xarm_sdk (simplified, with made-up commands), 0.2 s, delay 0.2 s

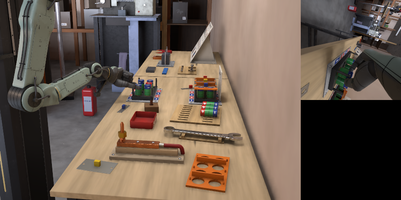R 241 408 68, 80 46 -38, -51 86 -4, 14, tips 20 33 149, 20 78 151, 8 54 76, -14 51 67. Base. Camera 916 -1054 513, -36 88 -31, 92 38 0
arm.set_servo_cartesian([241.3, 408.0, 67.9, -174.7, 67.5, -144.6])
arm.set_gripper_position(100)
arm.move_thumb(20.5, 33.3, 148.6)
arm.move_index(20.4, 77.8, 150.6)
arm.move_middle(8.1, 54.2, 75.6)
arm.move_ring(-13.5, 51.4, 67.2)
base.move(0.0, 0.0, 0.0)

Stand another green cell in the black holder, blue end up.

arm.set_servo_cartesian([240.9, 407.7, 67.9, -174.6, 67.3, -144.5])
arm.set_gripper_position(122)
arm.move_thumb(20.3, 31.1, 148.8)
arm.move_index(20.4, 79.8, 150.7)
arm.move_middle(8.1, 53.4, 76.4)
arm.move_ring(-13.5, 50.6, 67.7)
